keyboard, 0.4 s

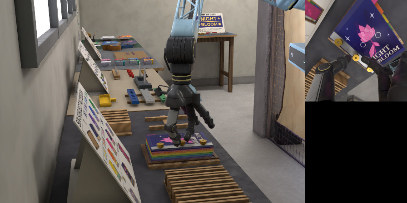R 84 439 1205, 0 100 0, 65 0 76, 28, tips 0 -26 176, 30 125 157, 0 25 178, -30 125 157. Camera 526, -1 26 97, 100 2 0

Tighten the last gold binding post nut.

> f1 x15 thumb 0 6 0 middle 0 -4 0
